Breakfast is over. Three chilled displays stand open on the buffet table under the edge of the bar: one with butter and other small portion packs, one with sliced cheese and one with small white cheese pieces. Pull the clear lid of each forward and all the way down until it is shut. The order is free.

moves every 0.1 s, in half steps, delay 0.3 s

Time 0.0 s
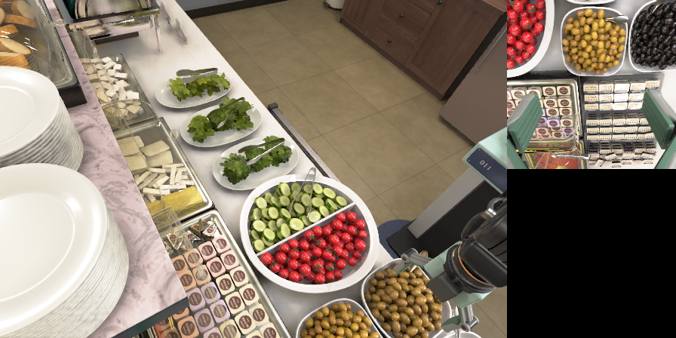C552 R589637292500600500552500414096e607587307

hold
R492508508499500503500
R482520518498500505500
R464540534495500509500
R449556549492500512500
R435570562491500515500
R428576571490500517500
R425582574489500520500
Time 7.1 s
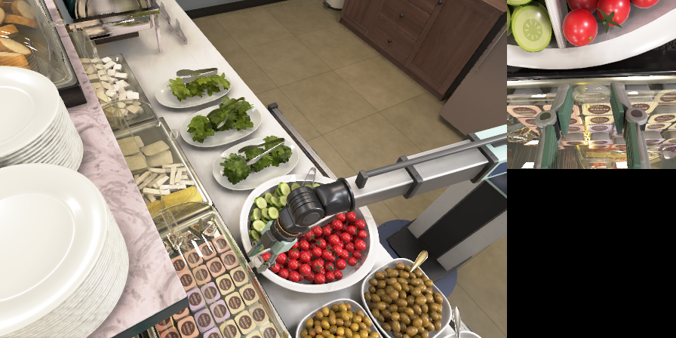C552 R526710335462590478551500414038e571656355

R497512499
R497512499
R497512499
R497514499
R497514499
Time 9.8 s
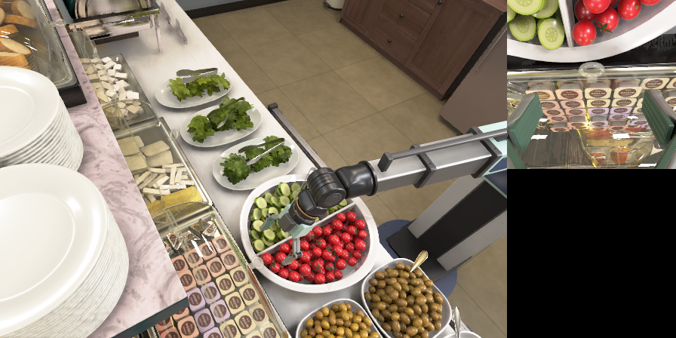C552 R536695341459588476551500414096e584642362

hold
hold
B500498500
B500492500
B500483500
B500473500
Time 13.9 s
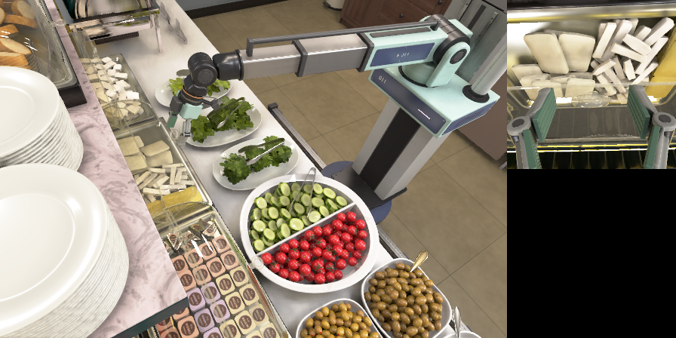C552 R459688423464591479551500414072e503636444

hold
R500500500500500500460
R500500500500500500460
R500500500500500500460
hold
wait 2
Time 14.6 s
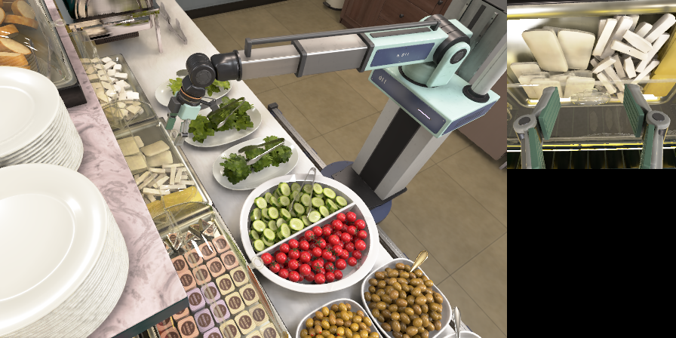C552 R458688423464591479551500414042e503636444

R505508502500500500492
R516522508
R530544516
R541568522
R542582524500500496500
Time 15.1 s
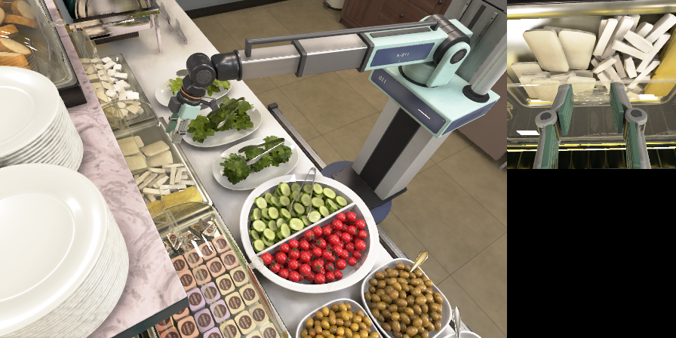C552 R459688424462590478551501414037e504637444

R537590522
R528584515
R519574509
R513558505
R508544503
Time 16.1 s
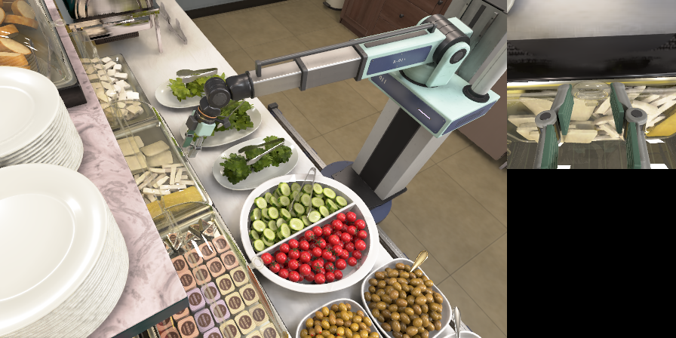C552 R468711430462590477551500414038e513657450

R502512499
R502512499
R502514499
hold
hold
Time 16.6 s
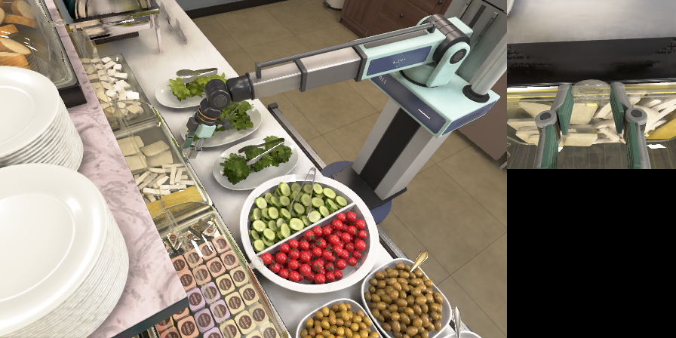C552 R468713430462589477551500414038e514658450

R502506499502500495510
R502502499502500495524
R502500499
hold
hold
R500498500502500499534
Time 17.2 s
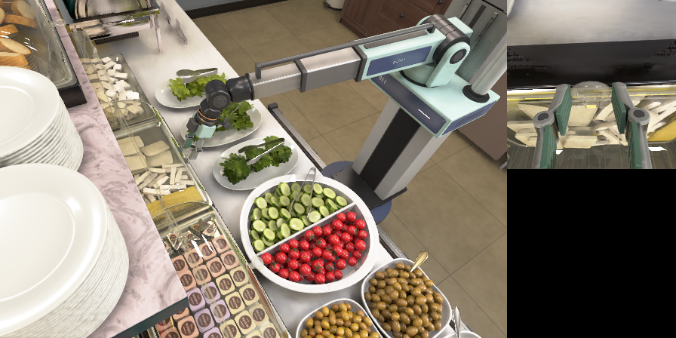C552 R469713429463590478551500414059e513658450

R509486505
R517470510
R529450518498500501500
R538436523499500503500
R544428527496500506500
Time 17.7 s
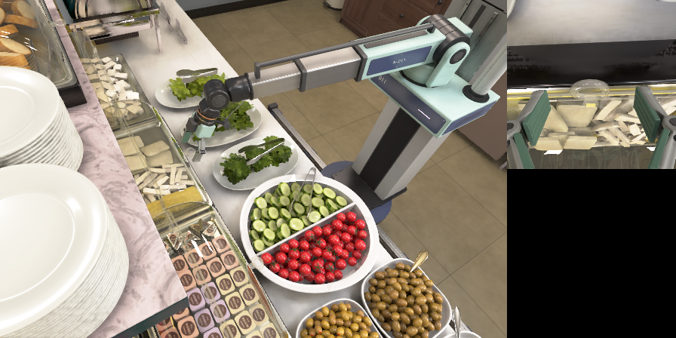C552 R469711430464591479551500414096e514656450

R544426527495500509500
R538436523495500509500
R529450518496500506500
R517470510
R509486505499500503500
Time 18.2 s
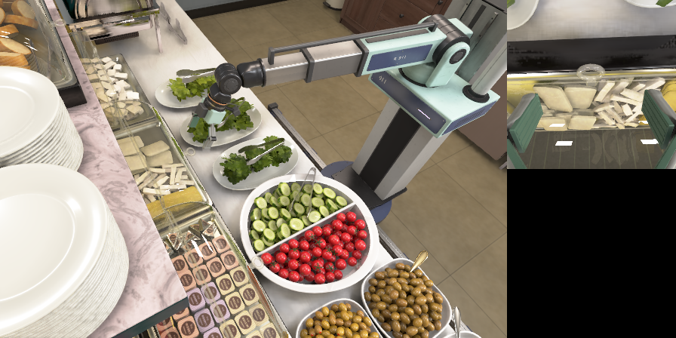C552 R477697435461589476551500414096e525644456

hold
hold
hold
hold
B500495500
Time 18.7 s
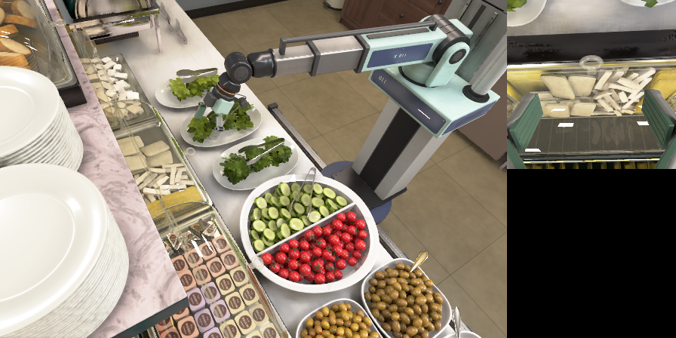C552 R480692437458587475551500414096e528641458

B500487500
B500477500
B500469500
B500461500
B500453500
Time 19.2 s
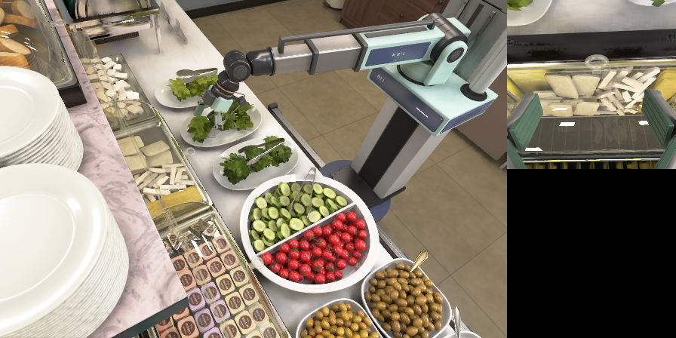C552 R478692441458587475551500414096e526641462

B500446500
B500441500
B500437500
B500434500
B500432500
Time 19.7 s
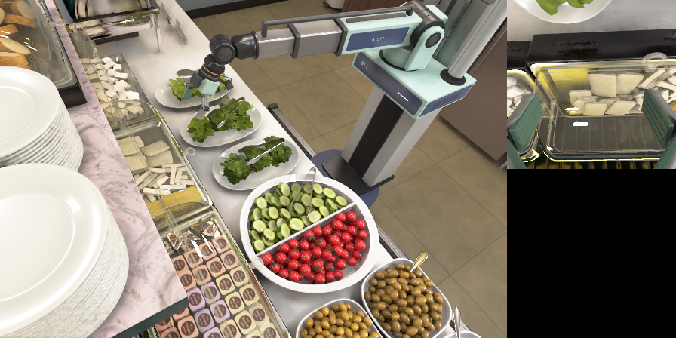C552 R464692464458587475551500414096e512641485

B499431500
B499432500
R500500500 B500434501
B500437501
B500441500
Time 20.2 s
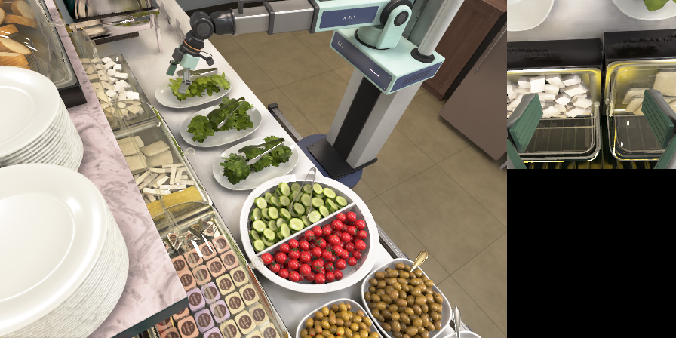C552 R445692496458587475551500414096e493641517

B500446500
B500452500
B500460500
B500468500
B500476500
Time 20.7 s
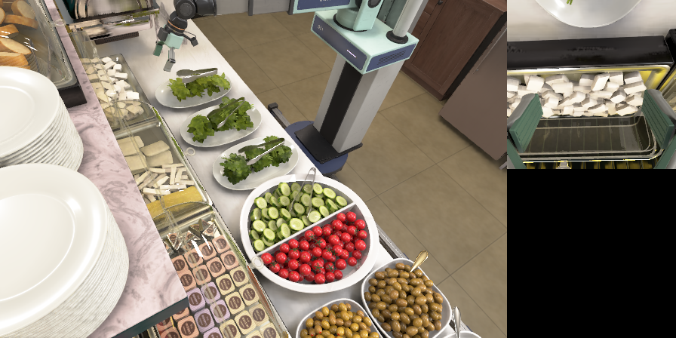C552 R429692522458587475552500414096e477641544

B500485500
hold
hold
hold
hold
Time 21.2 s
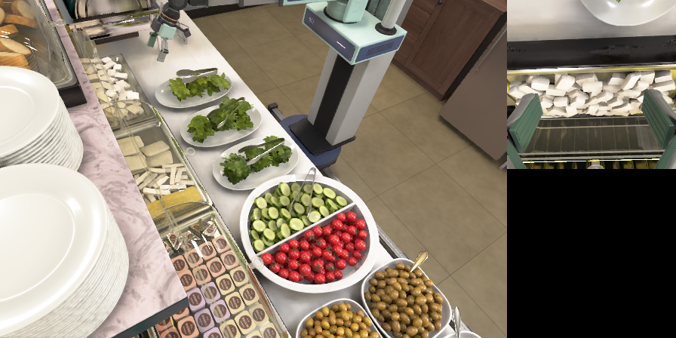C552 R423692532458587475552500414096e471641553

hold
hold
R485492491500500500497
R466484481501500497492
R443472467
R426464457502500495494
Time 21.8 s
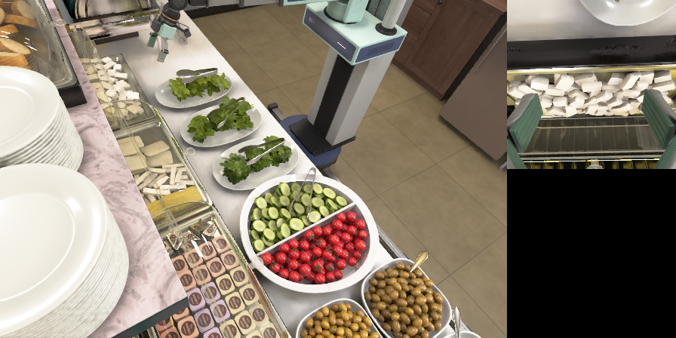C552 R423692532458587475552500414096e470641553

R414456449502500495500
R405452444502500495494
R401450443502500495500
R403452443502500495500
R411460446503500497497
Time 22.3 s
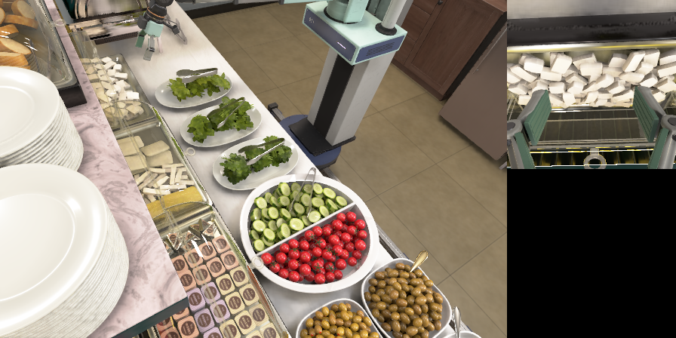C552 R410685524461589476552500414078e453633544

R420470453503500497500
R429484458
R432494461
R442500465
R456502473
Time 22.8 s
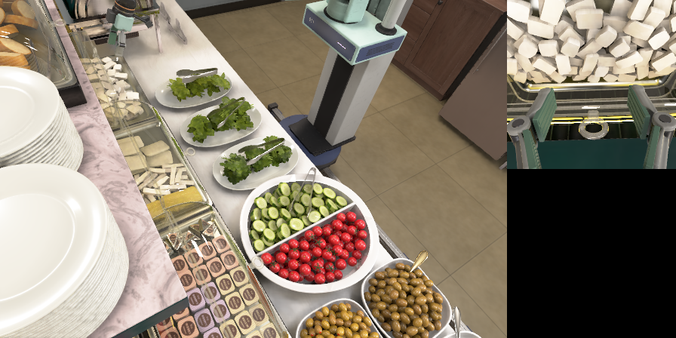C552 R390677512464591478552500414072e433626532

R473502483
hold
hold
hold
hold
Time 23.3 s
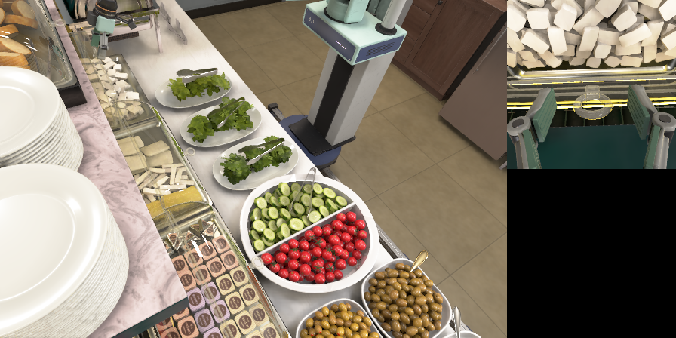C552 R380677506464591478551500414072e424626527

R500500500500500500460
R500500500500500500460
R500500500500500500460
R500500500500500500463
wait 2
R508504508
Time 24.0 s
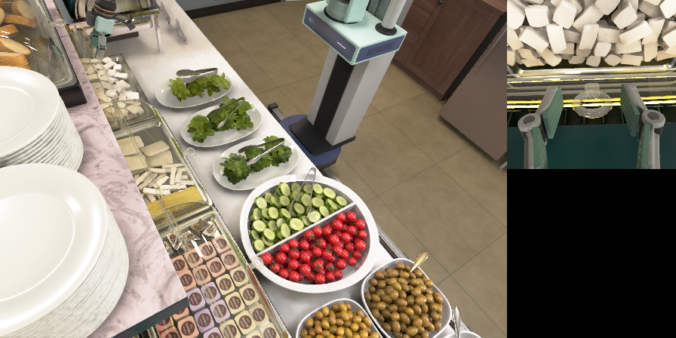C552 R380676506464591478551500414038e424626527

R524508516500500500492
R545518529
R567532542
R578546548
R582562553
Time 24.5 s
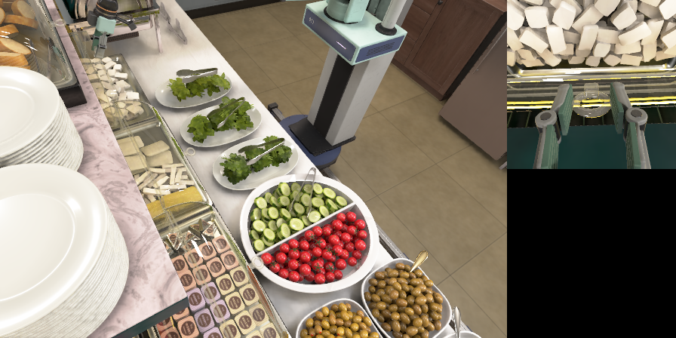C552 R383677508463590477552500414038e427627529

R579578550
R573590546
R562598539
R547598530
R535594522
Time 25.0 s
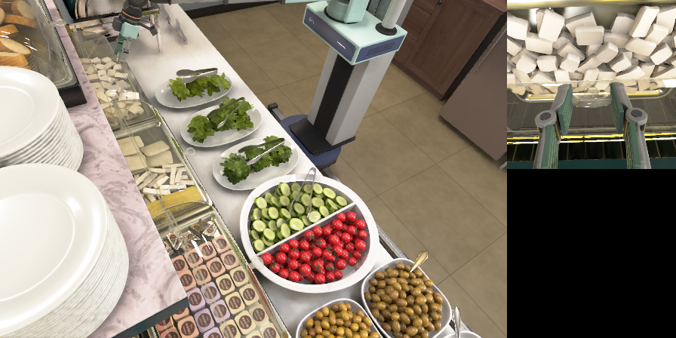C552 R399689518463590477552500414038e444637539

R522584517
R513570510
R507556506
R503540503
R501528502
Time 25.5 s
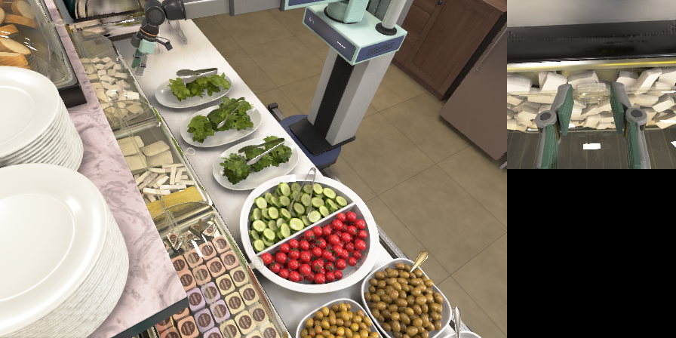C552 R407706522463590477552500414038e452653543

R498520501
R498516501
R498514501
R498514501
R498512501
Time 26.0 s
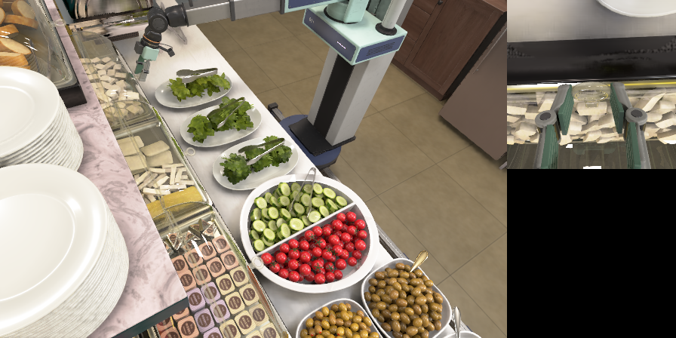C552 R408711523462590477552500414038e453657544

R498512501
R498512501
R498514501
hold
hold
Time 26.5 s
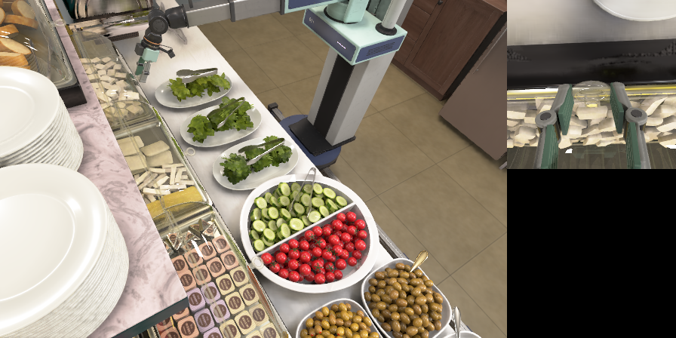C552 R408713523462590477552500414037e453658544

R498508501503500497510
R500502500503500497524
R500500500
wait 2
R501498502500500500534
R509484505
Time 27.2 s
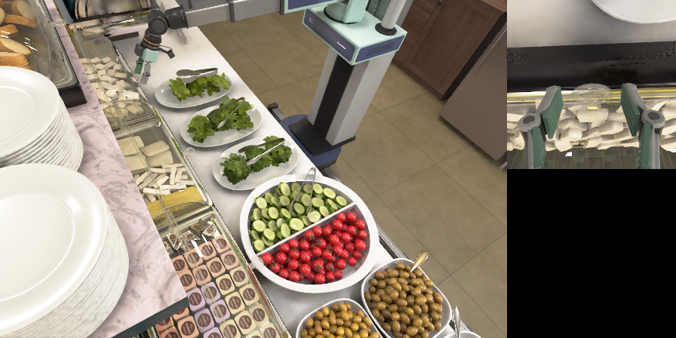C552 R408713523464590478552500414062e452658543

R520468511
R534448520
R544434527499500503500
R553426534498500505500
R556426535495500509500
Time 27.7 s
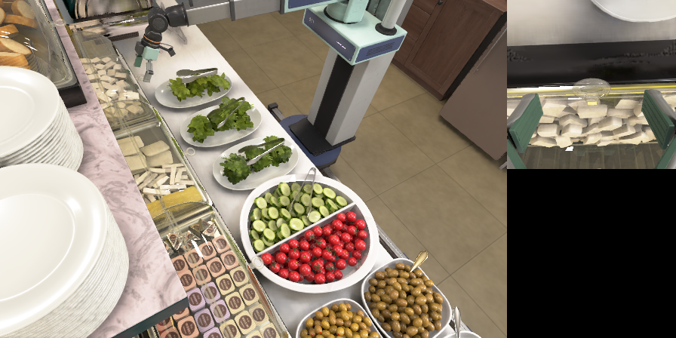C552 R410709524464590478552500414096e455654545

R552438531495500509500
R540452523
R522472512497500503500
R511488506
R503496501
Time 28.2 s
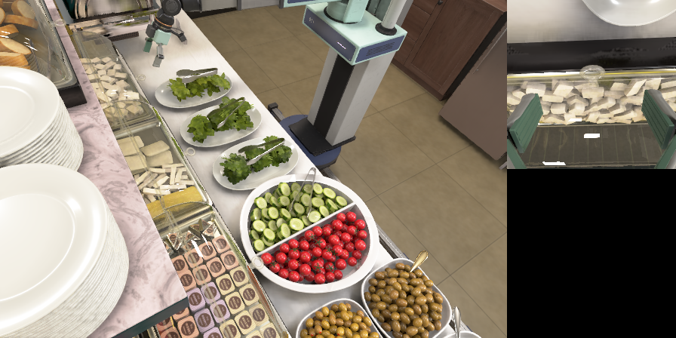C552 R421695531459588476552500414096e469642552

hold
hold
hold
hold
hold
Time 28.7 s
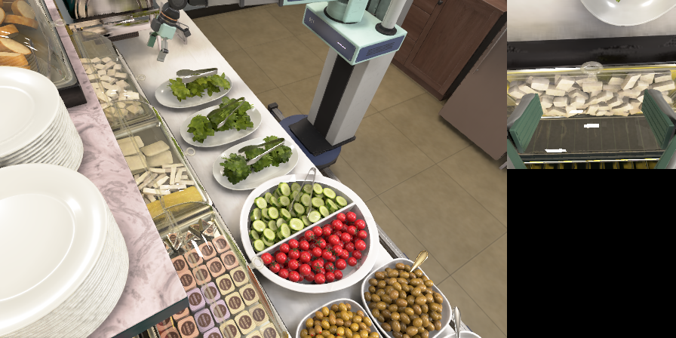C552 R423692532459588475552500414096e470641553

hold
hold
hold
hold
hold
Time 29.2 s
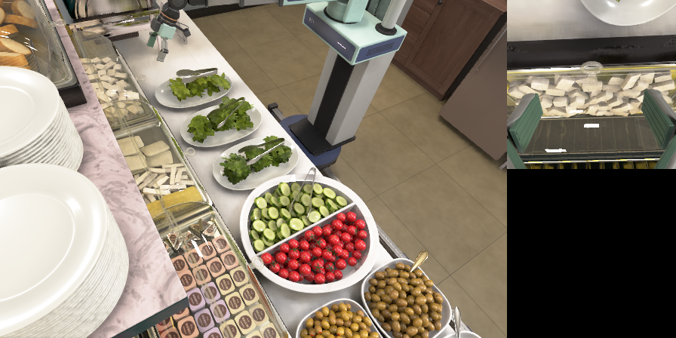C552 R423692532459588475552500414096e470641553

hold
hold
hold
hold
hold
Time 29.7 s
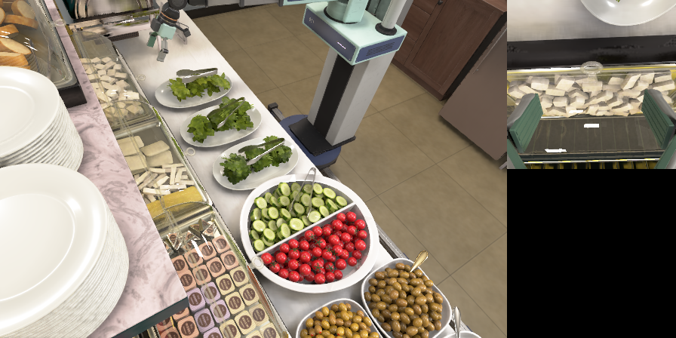C552 R423692532459588475552500414096e470641553

done
